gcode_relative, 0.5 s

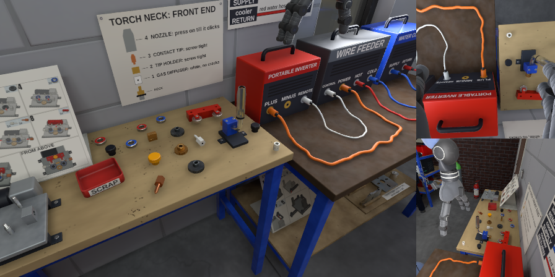R 673 173 1155, 0 0 -100, 0 100 0, 152, tips 0 -92 177, 15 90 178, -15 90 178. Base. Camera 140 652 1320, 76 -25 -60, -34 -94 -3

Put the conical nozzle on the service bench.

G91 G1 X13.4 Y-3.7 Z-32.6 A-0.4 B0.1 C0.5 S133.2
M100 (thumb) 0.0 13.7 -0.7
M100 (index) 0.0 -13.9 -0.6
M100 (middle) 0.0 -13.9 -0.6
